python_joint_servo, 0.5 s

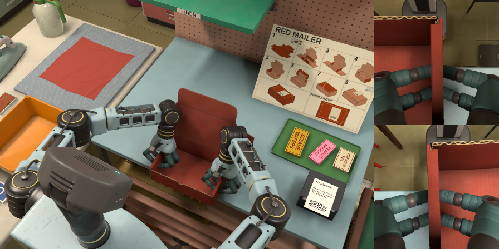R joints 71 19 -85 65 93 -101 -44, 454 -107 835, -45 -1 -89, 0 100 -1, 5, tips 19 -13 106, 19 8 107, -19 10 103, -19 -11 105. L joints 72 24 -88 69 95 -98 -44, 449 121 832, -44 0 -90, 0 100 0, 3, tips 19 10 106, 19 -9 107, -19 -9 107, -19 10 108. Torso joints 681. Base. Camera -118 -341 2011, 52 31 -79, 48 -88 -3
right.servo_j([1.245, 0.335, -1.485, 1.127, 1.628, -1.757, -0.762])
right.gripper.move(0.005)
right.move_thumb(0.019, -0.013, 0.106)
right.move_index(0.019, 0.008, 0.107)
right.move_middle(-0.019, 0.010, 0.103)
right.move_ring(-0.019, -0.011, 0.105)
left.servo_j([1.262, 0.410, -1.530, 1.208, 1.662, -1.709, -0.762])
left.gripper.move(0.003)
left.move_thumb(0.019, 0.010, 0.106)
left.move_index(0.019, -0.009, 0.107)
left.move_middle(-0.019, -0.009, 0.107)
left.move_ring(-0.019, 0.010, 0.108)
torso.move(0.681)
base.move(0.000, 0.000, 0.000)

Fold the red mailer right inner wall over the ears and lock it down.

right.servo_j([1.237, 0.291, -1.500, 1.050, 1.609, -1.754, -0.818])
right.gripper.move(0.008)
right.move_thumb(0.019, -0.018, 0.107)
right.move_index(0.019, 0.008, 0.105)
right.move_middle(-0.019, 0.018, 0.107)
right.move_ring(-0.019, -0.012, 0.106)
left.servo_j([1.254, 0.390, -1.537, 1.170, 1.662, -1.713, -0.794])
left.gripper.move(0.000)
left.move_thumb(0.019, 0.001, 0.100)
left.move_index(0.019, 0.006, 0.096)
left.move_middle(-0.019, 0.005, 0.096)
left.move_ring(-0.019, -0.005, 0.095)
torso.move(0.680)
